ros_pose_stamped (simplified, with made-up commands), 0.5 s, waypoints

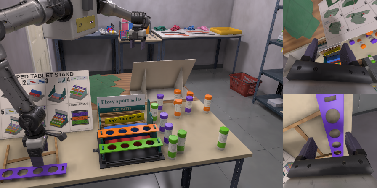R 176 -605 80, 0 0 -100, 44 -90 0, 77. L 329 188 349, 0 0 -100, 99 -13 0, 60. Base. Camera 752 -1194 695, -25 87 -42, 96 28 2
right_pose: {position: {x: 0.1764, y: -0.6054, z: 0.0798}, orientation: {x: -0.975, y: -0.224, z: -0.001, w: 0.002}}
right_gripper: {position: 0.0770}
left_pose: {position: {x: 0.3294, y: 0.1880, z: 0.3487}, orientation: {x: 0.750, y: 0.661, z: 0.001, w: 0.001}}
left_gripper: {position: 0.0597}
base: {forward: 0.0000, left: 0.0000, turn_left: 0.000}

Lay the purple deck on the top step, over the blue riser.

right_pose: {position: {x: 0.1413, y: -0.6384, z: 0.0651}, orientation: {x: -0.975, y: -0.221, z: 0.001, w: -0.001}}
left_pose: {position: {x: 0.3288, y: 0.1873, z: 0.3487}, orientation: {x: 0.750, y: 0.662, z: 0.001, w: -0.001}}
left_gripper: {position: 0.0591}
base: {forward: 0.0000, left: -0.0001, turn_left: 0.000}
